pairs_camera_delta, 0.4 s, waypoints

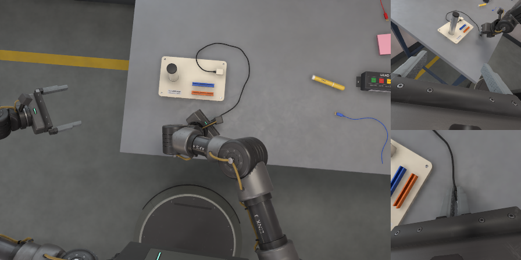R 68 -34 1352, 44 -26 86, 62 78 -8, 8. L -381 -73 1149, 80 -26 54, 39 91 -14, 110. Camera 1360, 0 -10 -99

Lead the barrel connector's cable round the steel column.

R: position x=+20 y=-55 z=-152 rotation rx=+1.3 ry=-1.2 rz=-11.1 grip=-8 | L: position x=+0 y=+0 z=+0
